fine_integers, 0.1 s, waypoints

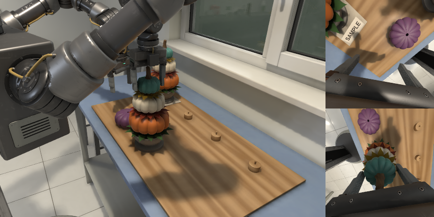R 408 -219 259, 0 0 -100, 95 -33 0, 89. L 506 56 144, 0 -1 -100, -98 -22 0, 110. Base. Camera -135 -777 583, 65 59 -47, 68 -74 2
40751,-21897,25901,25557,18238,-35,8895,50560,5639,14376,24460,-19635,44,10983,0,0,0

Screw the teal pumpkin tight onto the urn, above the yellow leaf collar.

40846,-21871,25944,22307,22085,-29,8895,50590,5615,14416,24447,-19612,89,10984,-3,1,2
